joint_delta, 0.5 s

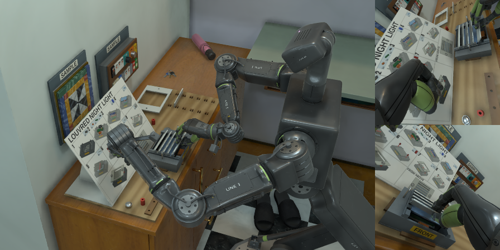R joints 83 19 -116 125 6 -111 118, 457 -54 87, 56 -9 -82, 82 -10 57, 0, tips 15 40 124, 23 53 126, 7 54 125, -10 43 56, -22 42 51. L joints 69 38 -52 78 87 -78 -31, 573 177 144, 0 0 -100, -46 89 0, 0, tips 21 -44 80, 18 -46 124, 6 -44 74, -10 -40 66, -23 -39 60. Torso joints 354. Base. Camera 60 1225 1181, 22 -76 -61, -96 -29 2

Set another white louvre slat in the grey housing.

R501503500501499502499500t503522491i498489496m498489494r500499500l500500500 Lt501499500i500498500m500501500r500500500l500500500 B500500500
